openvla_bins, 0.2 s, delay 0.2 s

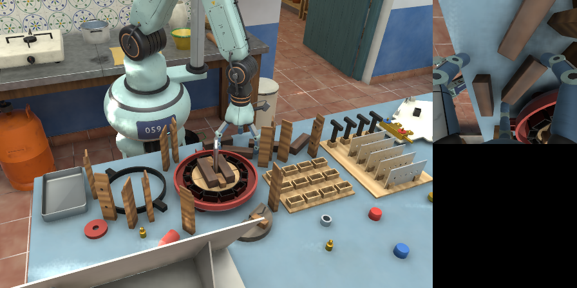R 71 -6 1121, 0 81 59, -16 58 -80, 120, tips 0 -68 147, 59 34 147, -59 34 146. Base. Camera 687, 1 -81 -59

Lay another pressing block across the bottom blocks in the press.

128 128 128 128 128 128 198 128 126 128 132 130 128 125 130 128 128 128 128
